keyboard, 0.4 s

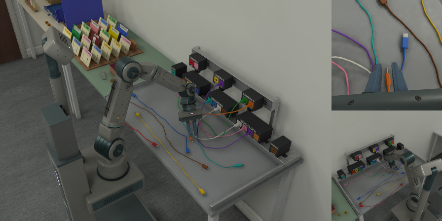R 111 1223 1372, 12 86 -49, -96 -2 -27, 17. Base. Camera 1279, -1 62 79, 100 2 0

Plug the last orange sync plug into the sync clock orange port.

> a1 f32
